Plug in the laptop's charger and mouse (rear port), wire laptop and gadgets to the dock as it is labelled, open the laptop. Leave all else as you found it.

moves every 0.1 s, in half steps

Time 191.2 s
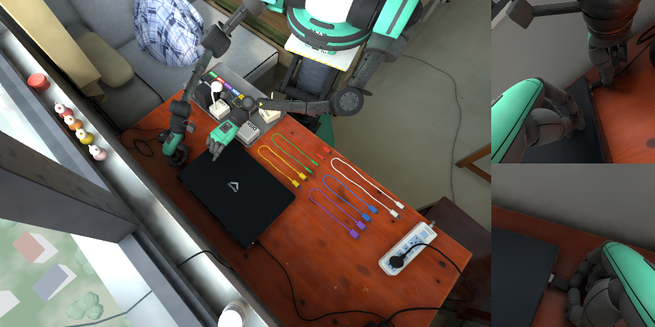C566 R431719345525592469423500436000t516538606i519552608m507545563r490543556l478542551e462672457 L462710357469590469563544564000t514444621i524455619m504456618r487448622l472411609e577671380

R532500470 Lt496511503i503497503
R532502470
hold
Li502497502m496492505
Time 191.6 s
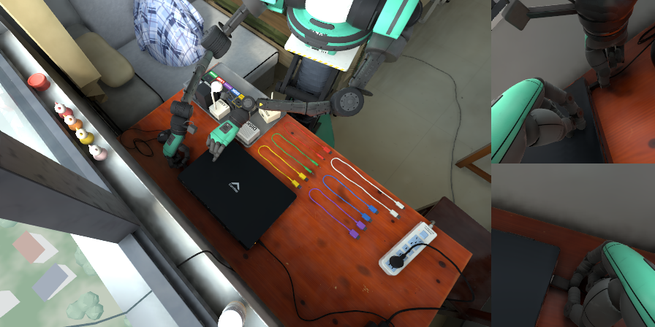C566 R432718343525591469423499436000t516539605i519554608m507545563r489543556l478542551e462672456 L462710356469590470563544564000t514444621i524455619m504456619r487448622l472411609e577670380

hold
hold
hold
hold
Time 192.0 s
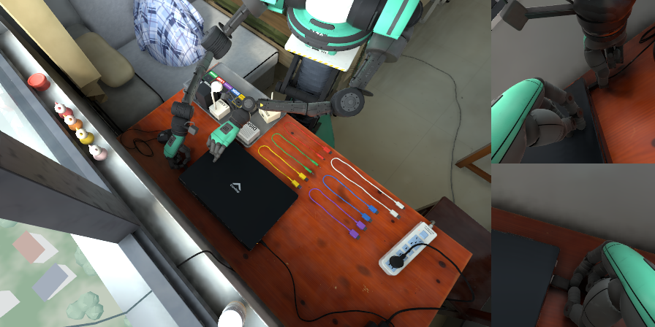C566 R433718342526591469423499436000t516539605i519554608m507545563r489543556l478542551e462672455 L462710356469590469563544564000t514444621i524455619m504455618r487448622l472411609e578670380

R513506493t502505497i502490495
R506506502t502499499i501498497m500499504r500499502l500500501 Lm496493505
R503508503t501492502i499508499m500499506r501498506l501498505
Rt500487502i498513499m499498508r500498509
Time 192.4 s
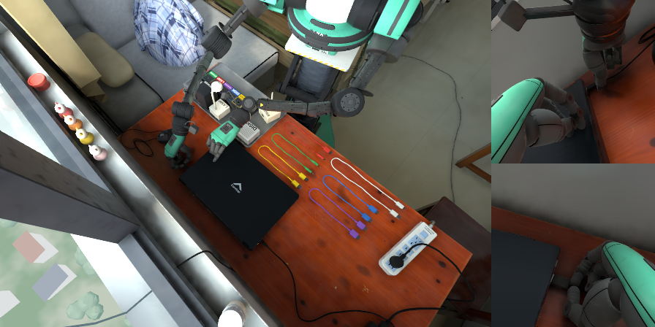C566 R434718343526591469424499435000t518538605i519556607m507544566r490541558l478541553e462672456 L462710356468590470563544564000t514444621i525454619m503455619r487448622l472411609e578671380

Rt499488503i498512500m499500506r500499507
Rt500493501i499509501m500500502r500500504l500500502
Rt500498499i500502500m500500502r500500502l500500502
Rm500500503
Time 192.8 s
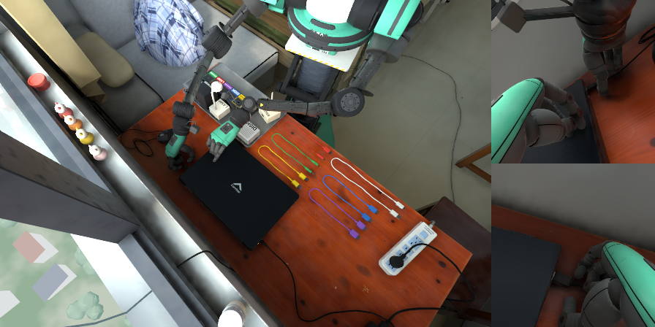C566 R434718343526591469424499435015t517526607i517569608m506544571r490540565l478540557e462672456 L462710356468590470563544564000t514444621i525454619m503455619r487448622l472411609e577671380

Ri500498500l500500502
hold
hold
R494506498l501499501
hold
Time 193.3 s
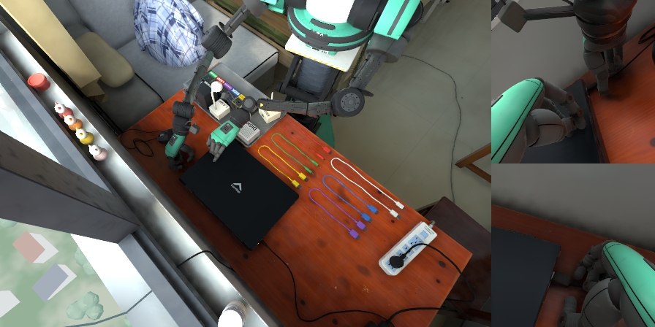C566 R434718343526591469424499435014t517526606i517567608m506544574r490540566l478540559e462672456 L462710356468590470563544564000t514444621i525454619m503455619r487448622l472411609e577671380

hold
hold
Le494492498
L497538501e490472486
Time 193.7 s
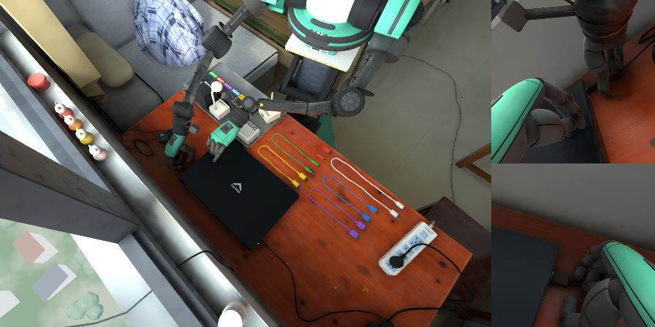C566 R434718343526591469424499435014t517526606i517567608m506544574r490540566l479539560e462672456 L462710356469590470563544564000t514444621i525454619m503455619r487448622l472411609e577669379

Le485458481
Le483452482
L497538501501500496500e481450488
L497536501e477450493
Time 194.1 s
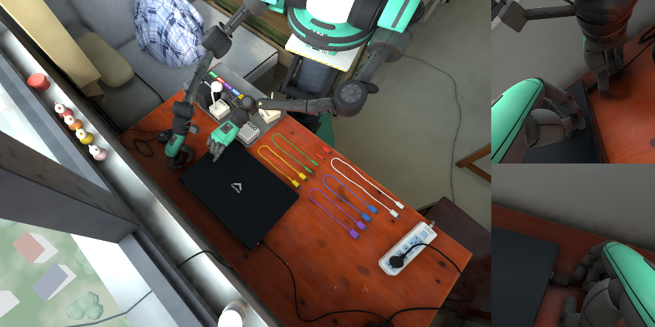C566 R434718343526591469424499435014t517526606i517567608m506544574r490540566l479539560e462672456 L462710356469590469563544564000t514444621i525454619m503455619r487448622l472411609e575658374

L496536501e475452499
Le472452504
Le477464506
hold
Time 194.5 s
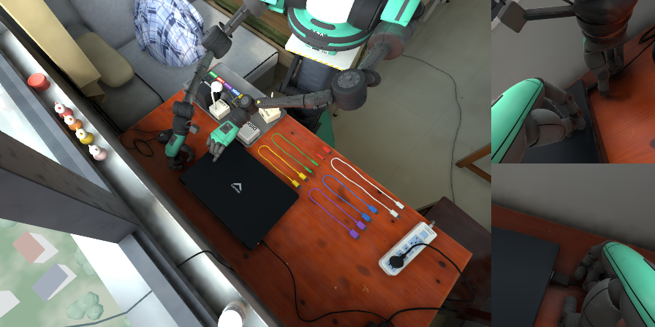C566 R434719343526591469424499435014t517526606i517567608m506544574r490540566l479539560e462672456 L462710356469590469563543565000t514444621i524455619m503455619r487448622l472411609e570646373

hold
R495504496
hold
Ri500501500 L497534501i503498502m495494504
R494488505 L499520502t496517504i503496502m495488506r500494501l501497499
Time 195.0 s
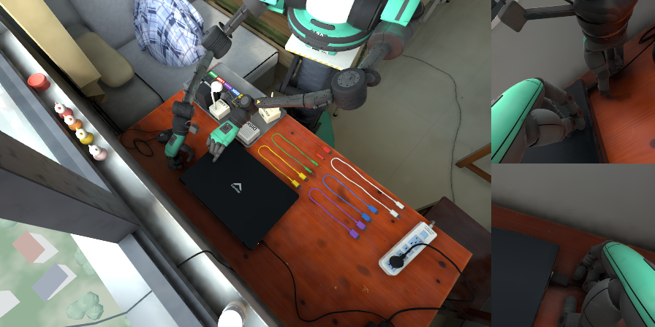C566 R434718343526591469424499435014t517526606i517568608m506544574r490540566l479539560e462672456 L462710356470590470563543565000t514444621i524455619m503455619r487448622l472411609e570645373

R492464512500498500500 L504498501503500497500t495536506i504478505m494472508r499482502l501496498e513508493
R501442530500492500500 L518470502506494495500t494546506i505458505m495452507r499463501l501495498e522496484
R522430551500484500500 L537444501508488494500t495551504i503459502m497458502r500468500l501496498e529474475
R540430567502478501500e466478575 L556438503513482492500t501548497i500471499m500475498e534462471
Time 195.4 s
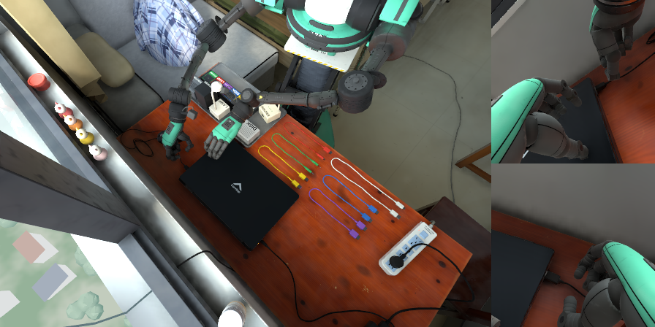C566 R436706351528591471429499429015t517526606i517568608m506544574r490540566l479539560e457670464 L467703356474593473561538570065t509491627i530413624m498408626r486413624l473409608e574643369

R551436570502474501500e470474577 L565434501515480492500t503525497i498487499m500490498r501491498e538460472
R555444572502472501500e475474574 L569438501518478491500t503507499i496495500m501496499r501493498l499495498e539460475
R556444570502472501500e478470571 L569440501518476489500t501497501i495499501m501499500
R555446572503472499500 L571440501518476489500t501495501i495500501m502501500
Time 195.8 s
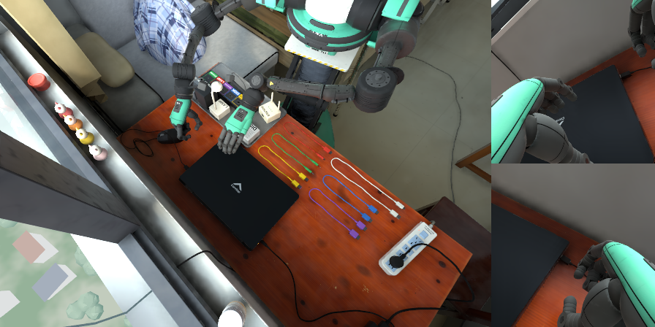C566 R447693366531592477444498417015t517526606i517568608m506544574r490540566l479539560e451665480 L482690357484597481550525583086t512504625i525405624m500402624r487405622l473406608e582635364

R555444572503472499500 L573440502518476489500
R555444572503472499500 L573440500518476489500t501499500
R555442572502472501500 L573440500518476489500t501500500m502501501
R555442572502472501500 L571442501518478489500i499500501e535462490
